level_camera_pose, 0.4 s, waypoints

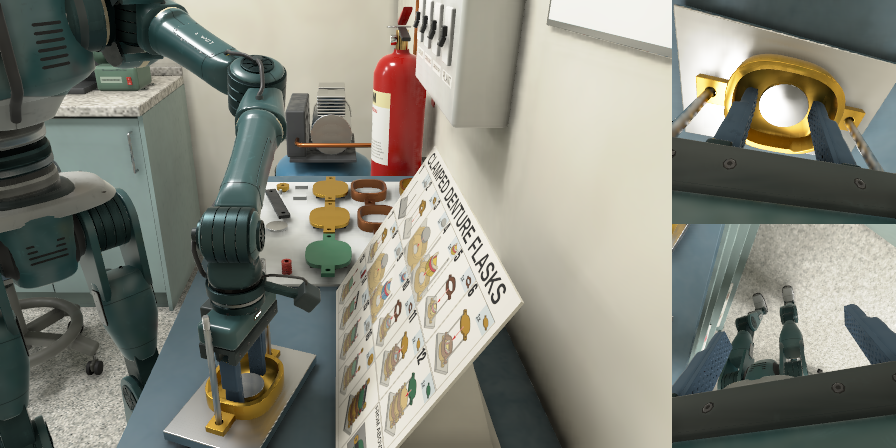R -447 122 488, 0 100 0, -76 0 -65, 110. L -115 475 531, 1 100 0, -33 0 -94, 50. Base. Camera 1347, 0 43 90, 100 0 0
R388531372500600500424500435110 L471619383501600500467500406050 B500500500

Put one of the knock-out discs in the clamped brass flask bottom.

R388530372 L471615382501600500467500406050
